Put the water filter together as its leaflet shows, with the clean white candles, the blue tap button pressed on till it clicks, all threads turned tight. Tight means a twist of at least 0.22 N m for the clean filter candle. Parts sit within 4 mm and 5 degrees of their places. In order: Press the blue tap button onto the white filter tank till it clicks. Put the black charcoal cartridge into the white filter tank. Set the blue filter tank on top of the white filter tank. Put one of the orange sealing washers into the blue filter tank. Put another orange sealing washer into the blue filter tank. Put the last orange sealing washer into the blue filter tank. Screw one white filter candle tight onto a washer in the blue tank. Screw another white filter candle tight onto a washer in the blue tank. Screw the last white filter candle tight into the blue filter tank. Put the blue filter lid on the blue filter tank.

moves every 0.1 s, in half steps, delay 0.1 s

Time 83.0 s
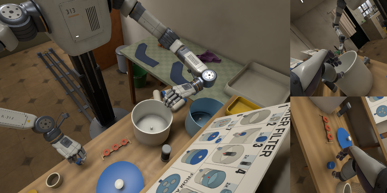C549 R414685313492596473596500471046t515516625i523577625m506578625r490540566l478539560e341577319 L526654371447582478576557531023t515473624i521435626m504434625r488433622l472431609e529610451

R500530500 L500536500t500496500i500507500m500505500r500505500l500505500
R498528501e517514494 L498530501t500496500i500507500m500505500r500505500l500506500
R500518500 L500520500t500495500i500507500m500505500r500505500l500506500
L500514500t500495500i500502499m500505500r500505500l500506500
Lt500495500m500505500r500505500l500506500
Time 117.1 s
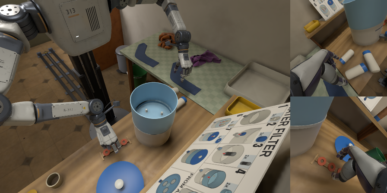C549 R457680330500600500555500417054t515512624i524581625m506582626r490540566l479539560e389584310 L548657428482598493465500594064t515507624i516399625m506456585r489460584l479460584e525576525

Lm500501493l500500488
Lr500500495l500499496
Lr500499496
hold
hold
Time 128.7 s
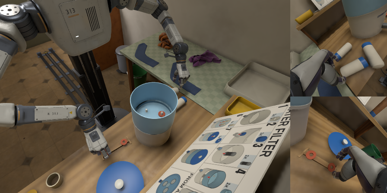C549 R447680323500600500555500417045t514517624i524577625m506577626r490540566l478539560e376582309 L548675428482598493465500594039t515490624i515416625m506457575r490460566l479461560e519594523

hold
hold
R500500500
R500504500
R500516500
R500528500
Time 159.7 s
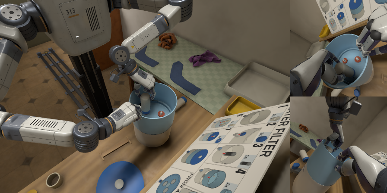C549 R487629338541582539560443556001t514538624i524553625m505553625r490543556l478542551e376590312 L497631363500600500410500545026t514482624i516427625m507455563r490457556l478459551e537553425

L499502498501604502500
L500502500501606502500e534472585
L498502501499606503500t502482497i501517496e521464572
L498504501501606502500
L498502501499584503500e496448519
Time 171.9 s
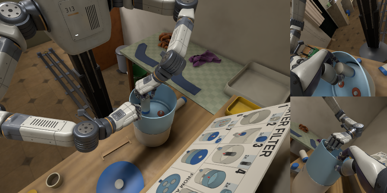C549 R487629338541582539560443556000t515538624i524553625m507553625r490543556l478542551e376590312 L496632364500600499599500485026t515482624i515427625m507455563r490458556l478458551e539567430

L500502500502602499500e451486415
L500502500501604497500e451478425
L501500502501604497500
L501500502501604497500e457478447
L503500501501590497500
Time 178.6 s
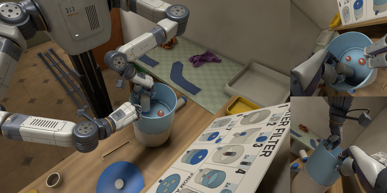C549 R487629338542582539560443556001t515538624i524554626m507553625r490543556l478542551e376590312 L497632364500600500400500501025t515482624i515427625m507456569r490460562l479460556e532569418

L501502497500582500500t501482496m500500497r500500497l500500498e533458541
L499502498501596502500
L499502498501602502500m500500497r500499497l500499498e543460572
L499502498500602500500
L497502499498604501500m500500497l500499498e536464584
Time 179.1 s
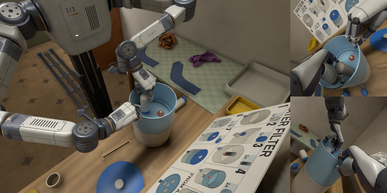C549 R487629338542582539560443556001t515538624i524554626m507553625r490543556l478542551e376590312 L497632364500600501437500578025t514482624i514427625m507456565r490459558l478460553e542559434

L497502499499604503500
L497504499501602502500m500499498r500499499l500499499
L497504502501596502500e505442530
L498502501499576503500
L497502499499550503500r500499499
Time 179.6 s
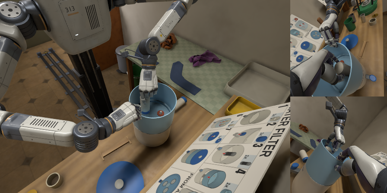C549 R487629338542582539560443556001t515538624i524554626m507553625r490543556l478542551e376589313 L496633364501600500520499598026t514481624i514427625m507455562r490458557l478458551e545545446

L497502499501534502500
L498502501501532502500
L498502501500532500500
L499502498500530500500e486476481
L499502498502532499500
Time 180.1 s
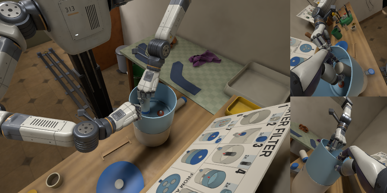C549 R487629338542582539560443557001t515538624i524554626m507553625r490543556l478542551e376590312 L496633364500600500549500587026t514482624i515427625m507455562r490458556l478458551e541534441

L498502501500542500500e531592535
L499502503500552500500e532614539
Re500500500 L501502502500556500500e517608523
L501502502502564499500
L499502503502584499500
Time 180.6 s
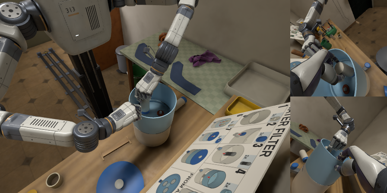C549 R487629338542582539560443557001t515538624i524554625m507553625r490543556l478542551e376589312 L496633364500600500584500554026t515482624i515427625m507455562r490458556l478458551e546558446

Rm498489493 L499504503502598499500
L501502502501604502500
L501502502500606500500e462516413
L499502503502604499500
L499502503501604497500e453496418
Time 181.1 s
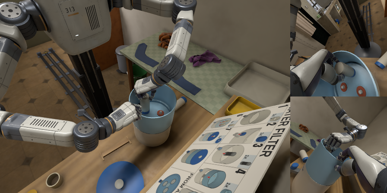C549 R487629338541582539560443557001t515538624i524554626m506553625r490543556l478542551e376589312 L496633364499600499593500463026t514482624i514427625m507455562r490458556l478458551e538566427

L501502502501604497500e450482420
L501502502501604497500
L503502501501604497500e455482443
L503502501502594499500
L503502501501576497500
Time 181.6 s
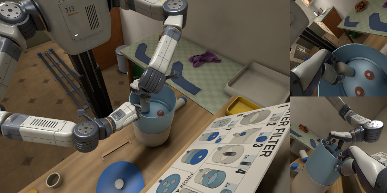C549 R487629338542582539560443557001t515538624i524554626m506553625r490543556l478542551e376589312 L496633364499600500524500403026t515482624i515427625m507455562r490458556l478458551e526562410

L503502501499550498500
L503502501500524500500
hold
hold
L502500499499498498500t501485498i502514497
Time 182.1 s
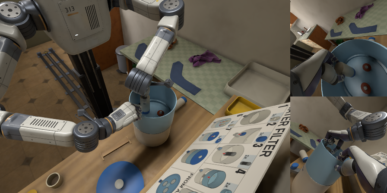C549 R487629338542582539560443557001t515538624i524554626m506553625r490543556l478542551e376589312 L496633365499600500500500400026t515482624i515427625m507455562r490458556l478458551e524561408

L502500499499494498500t501494499i501505499e500490500
L502500499500478500500t500501500i500499500
L501500497500458500500t501503500i500497500
L502500499500428500500t501504500i500495500
L500498500500404500500t501507500i500491500m500501505r500502503l500500502e538510545
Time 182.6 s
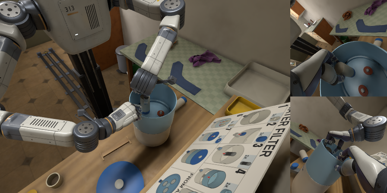C549 R487629338542582539560443556001t515538624i524554626m506553625r490543556l478542551e376589312 L496633364500600500532500405031t515485624i515424625m507455562r490458556l478458551e527563411

L500498500498396501500t500503500i500494500m500502507r500502506l500501503
L500498500498394501500m500501509e551506570
L500500500498392501500l501502505
L500500500500390500500m499499504r500500502l501501503e550500587
L500500500498392501500r500500502l500500503e544492586
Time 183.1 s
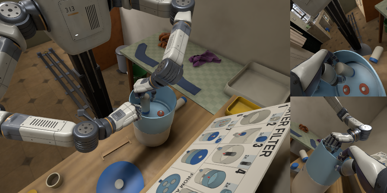C549 R487629338542582539560443556001t515538624i524554626m506553625r490543556l478542551e376589312 L496633364501600501597499477036t515488624i515418625m506457572r490460562l479460557e539564430

L500498500498394501500m500500502r500500502l500500502
L500498500498392501500r500500502e531468580
Re498502501 L499496498498396501500r500500502e521440560
L497496499498420501500i500501500r500500502l501500501
L498498501497446499500e500448512
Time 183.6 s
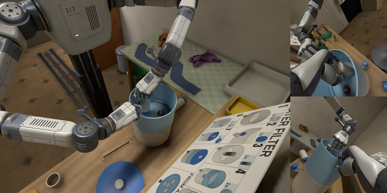C549 R487629338542582539560443556001t515538624i524554626m506553625r490543556l478542551e376589312 L496632364500600501577499564036t515488624i515418625m506457574r490460565l479460559e546553446

L500500500497458499500e493444497
L500500500498460501500
L498500501500460500500e486444485
L498498501500460500500e492466495
L498500501500458500500
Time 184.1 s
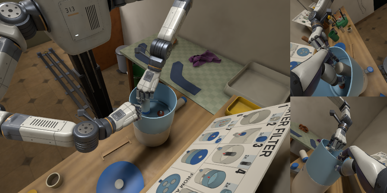C549 R487629338542582539560443556001t515538624i524554626m506553625r490543556l478542551e376590312 L496632364500600500547500588036t515488624i515418625m506457574r490460566l479460559e543540445

L500500500500458500500
Rt502518493m499489494 L502498499500458500500
L502500499500456500500
L500500500500442500500
L501500497500418500500e499552479
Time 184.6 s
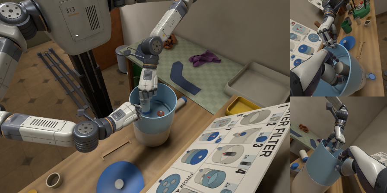C549 R487629338541582539560443557001t515538624i524554626m504553625r490543556l478542551e376590312 L496632364500600501504499600036t515488624i515418625m506457574r490460566l479460559e546551448

L501500497499400498500
L501500497499394498500e474542424
L499500498500392500500
L499500498502392499500e456538407
L498502501502392499500e451536410
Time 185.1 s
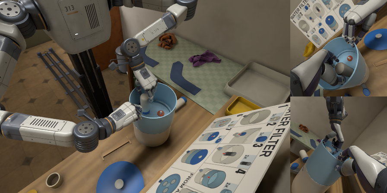C549 R487629338541582539560443556001t514538624i524554626m504553625r490543556l478542551e376589312 L497632364499600499419500558036t515488624i515419625m506457574r490460566l479460559e539563430

L498500501502394499500e449502414
L498500501504408500500e448470421
L498500501503434498500e466474450
L498500501502458499500
L501500502503478501500
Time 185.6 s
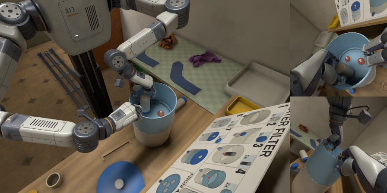C549 R487629338541582539560443556001t514538624i524554626m504554625r490543556l478542551e376590312 L496632364500600499401500489036t515488624i515419625m506457574r490460566l479460559e530562415

L500500500503490501500
hold
L500500500500500500500
hold
hold
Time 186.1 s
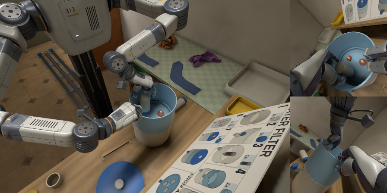C549 R487629338541582539560443556001t514538624i524554626m504553625r490543556l478542551e376590312 L496632364500600500401500485036t515488624i515419625m506457574r490460566l479460559e529563414

L502502499t500495500i500505500
L502504499
L502504499t500495500i500505500
Lt500496500i500505500
L500502500t500501500i500505500
Ri498491497m501489494 Li500505500
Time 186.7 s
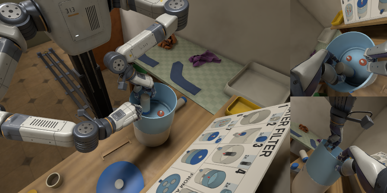C549 R487629338541582539560443556001t514538624i524554626m504553625r490543556l478542551e376590312 L497632364500600500401500485028t515484624i515425626m506457574r490460566l479460559e529563414

L500504500t501492499i501508499m500500499r500500499l500500499
L499504498500502500500t501482497i502517496m500500497r500500497l500500497
L499502498500510500500t502475495i503524493
L499502498500522500500m500500497r500500497l500500497
L500502500500542500500t502475494i504525493m500500497r500500497e516478518
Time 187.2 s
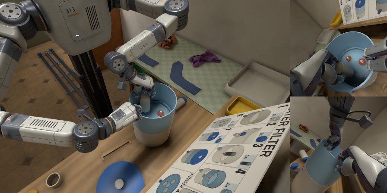C549 R487629338541582539560443556001t515538624i524554626m506553625r490543556l478542551e376590312 L497633364500600500400500493025t515482624i514428625m507457571r490460563l479460556e530562415

L500502500500562500500m500500497r500500497l501499498
L499502498500580500500m500500497r500500497l501499498e530464540
L499502498498592501500
L499502498498598501500m500500497r500499497l500500498e541462569
L499502498500600500500
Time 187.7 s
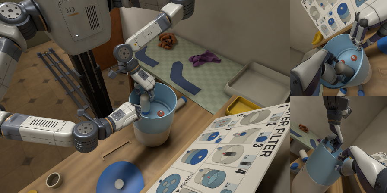C549 R487629338541582539560443556001t515538624i524554626m506553625r490543556l478542551e376589312 L497633364500600500423500564025t514482624i515428625m507456567r491460559l479459553e538553427

L499502498501598502500m500500497l500500498
L498502501501598502500e526470571
L498502501498600501500m500499498r499499499l500499499
L497502499499594503500e501446532
L500502500499562503500
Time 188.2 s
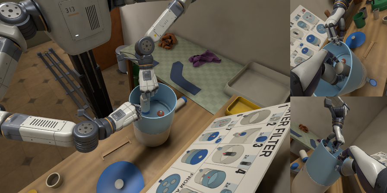C549 R487629338541582539560443556001t515538624i524554626m506553625r490543556l478542551e376590312 L496633364501600500505500600025t514482624i515428625m507456563r490458557l479459551e543542443

L499500498500530500500r500499499
L499502498500516500500
L500502500501512502500
L500502500501512502500
L499502498500512500500
